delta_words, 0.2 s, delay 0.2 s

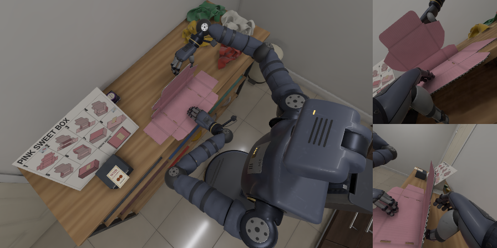R -42 736 570, -12 93 -34, -80 -30 -52, 65, tips 15 8 124, 21 87 125, 4 87 125, -12 87 121, -27 88 109. L 34 907 400, -35 82 44, 62 56 -55, 96, tips 15 12 123, 21 -102 125, 4 -106 125, -13 -107 122, -28 -103 103. Base. Camera 1749, -4 93 36, 100 4 0

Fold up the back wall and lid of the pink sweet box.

R left 26 down 56 near 45 tipaway 3 ccw 12 tipright 11 open 1t503499500i500500500m500500500r500500500l500501500 L right 1 down 12 near 1 tipnear 2 tipright 2 close 10t500500501i499511502m500517502r500500500l500499499 B500500500
